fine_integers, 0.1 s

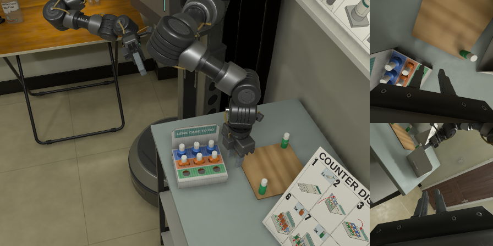R 306 182 1042, 27 93 -26, 35 16 92, 17. L 259 635 959, 0 0 -100, 16 99 0, 36. Base. Camera 898 1197 1964, -43 -55 -71, -80 60 2
30555,18216,104190,-7119,-23823,-19017,1676,25862,63478,95884,2514,31312,-46,3558,0,0,0

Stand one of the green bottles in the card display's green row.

30576,18115,104211,-7118,-23841,-19006,1676,24307,68348,95954,4014,31158,-51,3558,-6,0,4
